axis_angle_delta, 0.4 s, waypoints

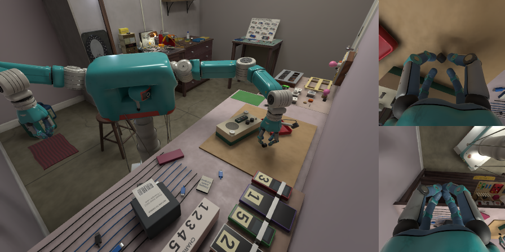R 369 -318 177, 0 1 -100, 3 100 1, 5, tips 0 -9 124, 9 0 124, 0 9 123, -9 0 123. L 453 583 51, 1 0 -100, 98 22 0, 33, tips 0 24 123, 23 0 123, 0 -23 123, -24 0 123. Base. Camera 984 138 598, -79 13 -60, 18 98 -2

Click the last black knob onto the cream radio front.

right gripper: 0.4; thumb: 0.0 0.0 0.0; index: 0.0 0.0 0.0; middle: 0.0 0.0 -0.1; ring: 0.0 0.0 0.0
left position: -0.1 0.1 -0.2; rotation: -0.97 -0.20 -0.10 5.3; gripper: 2.5; thumb: 0.0 -0.3 0.0; index: -0.3 0.0 0.0; middle: 0.0 0.3 0.0; ring: 0.4 0.0 0.0
base: 0.0 0.0 0.0
